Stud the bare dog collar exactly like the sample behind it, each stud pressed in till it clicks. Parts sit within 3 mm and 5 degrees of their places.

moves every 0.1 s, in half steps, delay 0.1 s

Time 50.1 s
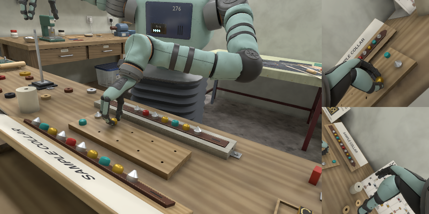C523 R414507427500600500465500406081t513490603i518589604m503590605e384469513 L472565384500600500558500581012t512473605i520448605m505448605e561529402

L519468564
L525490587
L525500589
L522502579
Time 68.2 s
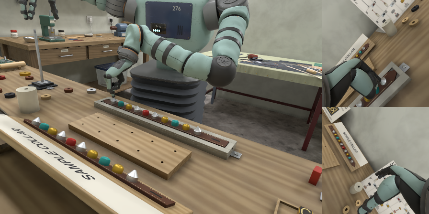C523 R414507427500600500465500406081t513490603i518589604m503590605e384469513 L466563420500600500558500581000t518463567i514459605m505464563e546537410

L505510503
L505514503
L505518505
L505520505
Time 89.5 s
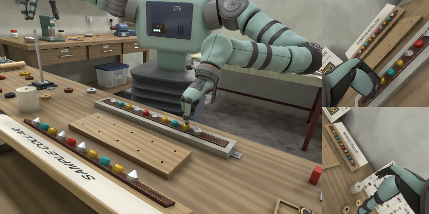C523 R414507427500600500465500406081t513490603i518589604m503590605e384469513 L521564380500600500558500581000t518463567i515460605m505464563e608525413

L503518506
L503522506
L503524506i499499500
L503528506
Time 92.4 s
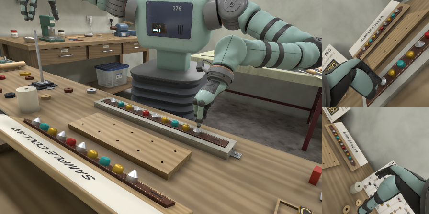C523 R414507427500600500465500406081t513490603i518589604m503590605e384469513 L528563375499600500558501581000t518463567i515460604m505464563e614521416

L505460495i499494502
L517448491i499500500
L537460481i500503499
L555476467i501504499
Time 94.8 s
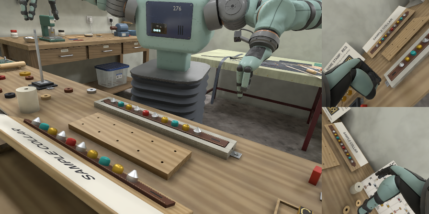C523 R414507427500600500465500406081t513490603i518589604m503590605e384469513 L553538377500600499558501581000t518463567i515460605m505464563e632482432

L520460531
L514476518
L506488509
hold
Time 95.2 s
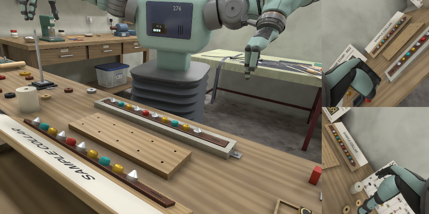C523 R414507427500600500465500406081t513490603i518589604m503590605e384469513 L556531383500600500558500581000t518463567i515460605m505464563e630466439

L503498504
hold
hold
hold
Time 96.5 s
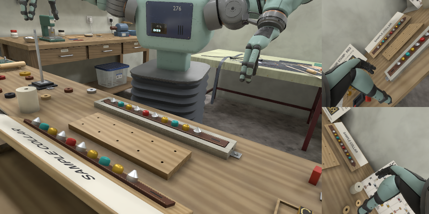C523 R414507427500600500465500406081t513490603i518589604m503590605e384469513 L556531383500600500558500581079t513507604i517412605m504417606e630465439

hold
hold
hold
hold
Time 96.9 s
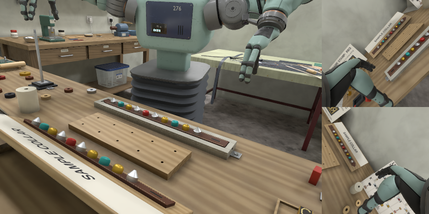C523 R414507427500600500465500406081t513490603i518589604m503590605e384469513 L556531383500600500558500581080t513510603i518411604m503411605e630465439

hold
hold
hold
hold
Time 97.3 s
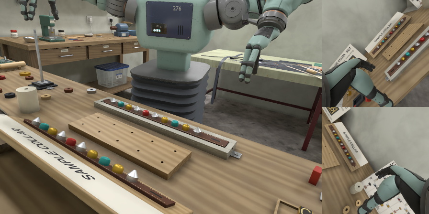C523 R414507427500600500465500406081t513490603i518589604m503590605e384469513 L556531383500600500558500581080t513511603i518411604m503411605e630465439

hold
hold
hold
hold
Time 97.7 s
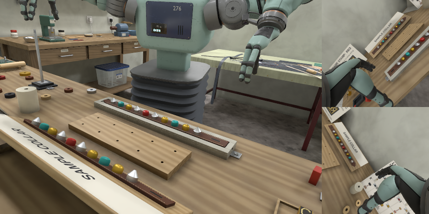C523 R414507427500600500465500406081t513490603i518589604m503590605e384469513 L556531383500600500558500581080t513511603i518411604m503411605e630465439

done
